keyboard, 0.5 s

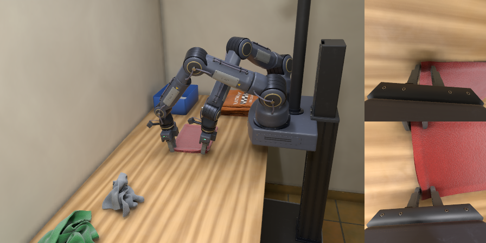R 64 792 1394, -16 97 20, 28 -15 95, 27. L -88 792 1430, 14 98 11, 28 -15 95, 29. Base. Camera 809, -2 41 91, 100 5 0

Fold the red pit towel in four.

R> d2 w3 i2 l1 x6 L> d1 w4 i2 x7
